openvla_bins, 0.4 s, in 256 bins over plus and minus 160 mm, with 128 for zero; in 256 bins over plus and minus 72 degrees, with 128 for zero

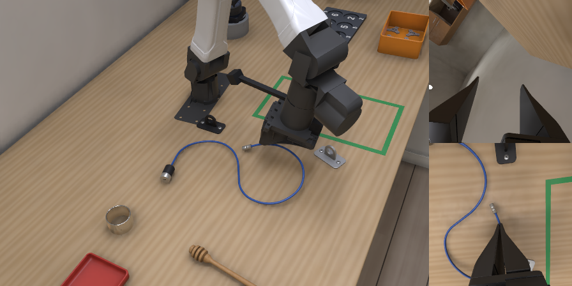R 97 -6 887, -10 61 79, 42 -69 59, 2. L 482 -513 1266, 91 36 -21, 30 -23 92, 75. Camera 644, -6 -73 -68

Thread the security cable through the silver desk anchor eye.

135 140 115 133 175 160 0 128 128 128 128 128 128 255
